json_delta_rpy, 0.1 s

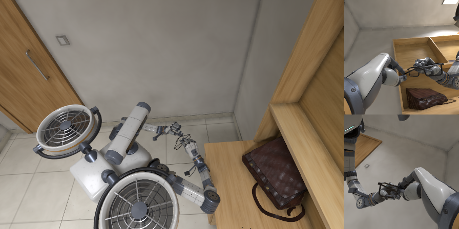R 334 -82 172, 27 93 -25, 7 25 97, 0, tips 15 42 123, 23 49 125, 5 48 125, -10 43 56, -22 42 51. L 377 -36 158, 15 -99 -1, -16 -2 -99, 0, tips 16 -38 125, 16 -55 126, 6 -44 69, -10 -41 61, -21 -40 55. Camera -115 -557 1226, 41 49 -77, 69 -72 -9

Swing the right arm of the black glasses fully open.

{"left": {"position": {"x": 0.0, "y": 1.9, "z": 0.1}, "thumb": {"thumb_x": 0.5, "thumb_y": 2.2, "thumb_z": 0.0}, "index": {"index_x": -0.1, "index_y": -2.9, "index_z": 0.1}}}
